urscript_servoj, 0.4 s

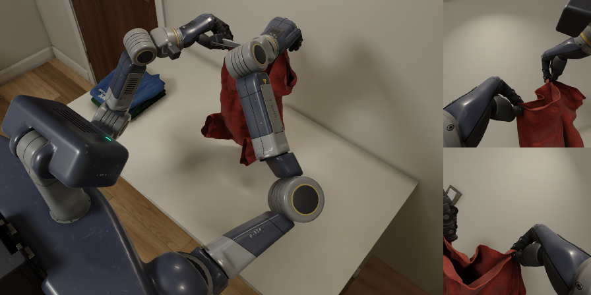R joints 3 101 -54 66 33 -73 41, 669 47 1282, 58 13 -80, 78 18 59, 0, tips 15 40 126, 22 52 126, 5 52 126, -13 47 122, -27 49 109. L joints 32 70 -26 101 41 -71 32, 605 169 1259, 65 -43 -63, -72 -6 -69, 0, tips 15 -39 125, 22 -50 126, 7 -50 127, -13 -47 122, -27 -49 109. Torso joints 535. Base. Camera -44 -444 1897, 46 45 -77, 70 -71 0
servoj([0.0456, 1.7572, -0.9383, 1.1461, 0.5677, -1.2665, 0.7193]) # right
rq_move(255) # right
set_thumb([0.015, 0.040, 0.126]) # right
set_index([0.022, 0.052, 0.126]) # right
set_middle([0.005, 0.052, 0.126]) # right
set_ring([-0.013, 0.047, 0.122]) # right
set_little([-0.027, 0.049, 0.109]) # right
servoj([0.5605, 1.2212, -0.4579, 1.7712, 0.7207, -1.2340, 0.5598]) # left
rq_move(255) # left
set_thumb([0.015, -0.039, 0.125]) # left
set_index([0.022, -0.050, 0.126]) # left
set_middle([0.007, -0.050, 0.127]) # left
set_ring([-0.013, -0.047, 0.122]) # left
set_little([-0.027, -0.049, 0.109]) # left
set_torso([0.535])
set_base([0.000, 0.000, 0.0000])

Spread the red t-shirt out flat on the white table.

servoj([0.1014, 1.7162, -0.9193, 1.2206, 0.5901, -1.2442, 0.6909]) # right
set_thumb([0.020, 0.080, 0.105]) # right
set_index([0.018, 0.029, 0.115]) # right
set_middle([0.005, 0.041, 0.120]) # right
set_little([-0.027, 0.050, 0.109]) # right
servoj([0.5789, 1.4089, -0.4344, 1.5545, 0.9569, -1.2819, 0.2792]) # left
set_thumb([0.020, -0.075, 0.106]) # left
set_index([0.019, -0.030, 0.116]) # left
set_middle([0.005, -0.037, 0.119]) # left
set_ring([-0.013, -0.048, 0.122]) # left
set_little([-0.028, -0.050, 0.109]) # left
set_base([0.000, 0.000, -0.0001])
